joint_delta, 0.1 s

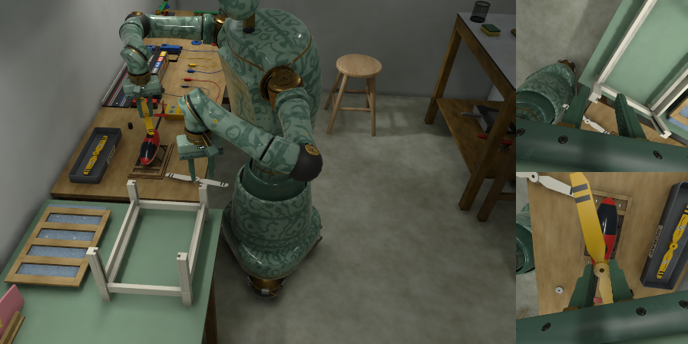R joints 110 20 -85 102 136 -117 38, 473 -41 951, 0 0 -100, 99 -10 0, 21. L joints 90 74 -55 121 156 -145 4, 418 362 983, 0 1 -100, 98 -18 0, 38. Torso joints 217. Base. Camera 681 1242 1768, -33 -68 -65, -91 42 2

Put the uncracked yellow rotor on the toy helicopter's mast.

R492502498502490504498495
